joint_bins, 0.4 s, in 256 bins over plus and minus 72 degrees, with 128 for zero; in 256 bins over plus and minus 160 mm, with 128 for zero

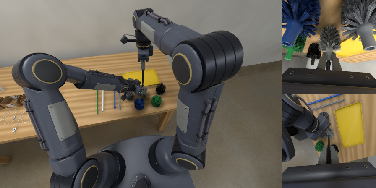R joints -51 34 -46 77 4 82 110, 486 -117 1130, 0 -1 -100, 98 -21 0, 9. L joints -18 47 11 106 -51 0 11, 485 -115 938, 35 -60 -72, 87 50 1, 15. Torso joints 531. Camera 43 -15 1533, 55 -11 -83, -20 -98 0

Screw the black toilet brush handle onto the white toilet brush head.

122 133 114 127 138 130 185 56 128 128 128 128 128 128 128 0 128
